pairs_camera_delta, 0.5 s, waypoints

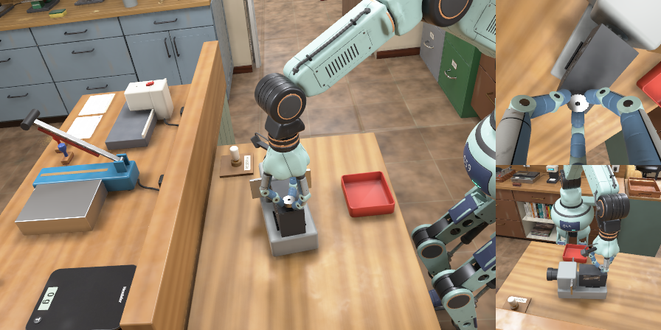R 90 74 933, 13 78 62, 97 -21 7, 20, tips 0 -19 146, 15 9 146, -16 8 146. Base. Camera 1594, -13 -78 -61

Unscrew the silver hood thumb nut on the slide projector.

position x=+0 y=-1 z=+0 rotation rx=+4.0 ry=+23.6 rz=+18.5 grip=+9 thumb thumb_x=+0 thumb_y=-5 thumb_z=+0 index index_x=+4 index_y=+2 index_z=+0 middle middle_x=-4 middle_y=+2 middle_z=+0 | base forward=+0 left=+0 turn_left=+0.0
